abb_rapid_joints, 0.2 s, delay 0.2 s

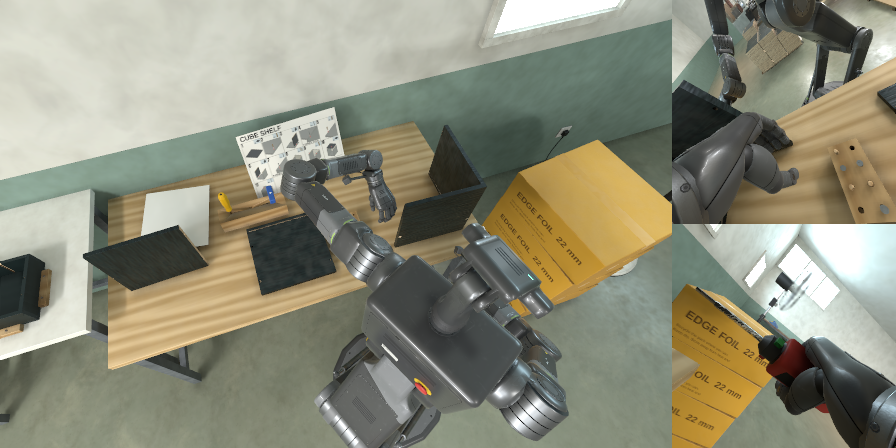R joints 42 5 -87 73 -34 -94 104, 525 -27 829, 60 -29 -74, 69 -28 67, 0, tips 16 38 119, 20 51 122, 5 44 119, -12 47 120, -28 62 109. L joints 50 85 -72 95 123 -75 -106, 294 425 906, 0 0 -100, 24 97 1, 40, tips 15 -19 124, 21 -74 125, 4 -74 125, -13 -74 122, -28 -77 109. Torso joints 358. Base. Camera -295 1 2033, 34 38 -86, 73 -69 -2
T_ROB_R: MoveAbsJ [42.2,4.6,-87.4,72.6,-33.8,-94.0,103.9], vmax, fine, tool0;
T_ROB_R: g_MoveTo 0.0;
T_ROB_R: Set_thumb [15.7,37.8,118.8];
T_ROB_R: Set_index [20.1,51.3,122.2];
T_ROB_R: Set_middle [5.0,43.8,119.5];
T_ROB_R: Set_ring [-11.9,47.4,120.4];
T_ROB_R: Set_little [-28.4,61.6,109.2];
T_ROB_L: MoveAbsJ [50.3,85.2,-71.6,94.6,122.8,-75.3,-106.0], vmax, fine, tool0;
T_ROB_L: g_MoveTo 39.7;
T_ROB_L: Set_thumb [15.1,-19.2,124.1];
T_ROB_L: Set_index [21.1,-74.0,125.5];
T_ROB_L: Set_middle [3.7,-73.8,125.3];
T_ROB_L: Set_ring [-12.7,-74.1,121.9];
T_ROB_L: Set_little [-27.8,-76.8,108.8];
Set_torso [358.2];
Set_base [0.0,0.0,0.0];

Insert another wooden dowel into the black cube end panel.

T_ROB_R: MoveAbsJ [42.1,6.2,-86.0,75.6,-31.6,-93.8,102.2], vmax, fine, tool0;
T_ROB_R: Set_thumb [15.8,65.9,105.8];
T_ROB_R: Set_index [19.1,32.7,113.9];
T_ROB_R: Set_middle [5.0,43.1,118.6];
T_ROB_R: Set_ring [-11.4,47.0,120.4];
T_ROB_R: Set_little [-27.4,58.6,108.2];
T_ROB_L: MoveAbsJ [44.2,88.0,-75.1,96.2,121.4,-74.4,-121.4], vmax, fine, tool0;
T_ROB_L: Set_thumb [15.1,-18.9,124.9];
T_ROB_L: Set_middle [2.9,-73.8,125.3];
T_ROB_L: Set_ring [-12.7,-74.2,121.9];
